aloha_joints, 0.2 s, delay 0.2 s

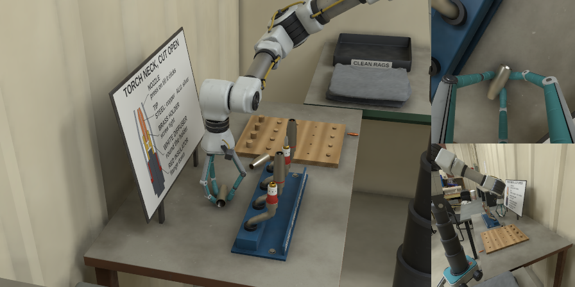R joints 49 38 -76 95 57 -81 80, 543 -178 19, 0 0 -100, 91 -40 0, 31, tips 0 -25 200, 17 10 199, -19 11 199. Torso joints 502. Base. Camera 831 1052 869, -20 -86 -48, -97 24 -2
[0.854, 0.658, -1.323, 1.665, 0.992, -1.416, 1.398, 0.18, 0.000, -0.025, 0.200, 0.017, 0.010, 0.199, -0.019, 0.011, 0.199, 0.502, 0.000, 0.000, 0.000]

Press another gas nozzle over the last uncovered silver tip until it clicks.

[0.850, 0.655, -1.325, 1.656, 0.988, -1.409, 1.395, 0.09, 0.000, -0.017, 0.198, 0.015, 0.003, 0.198, -0.016, 0.005, 0.197, 0.502, 0.000, 0.000, 0.000]
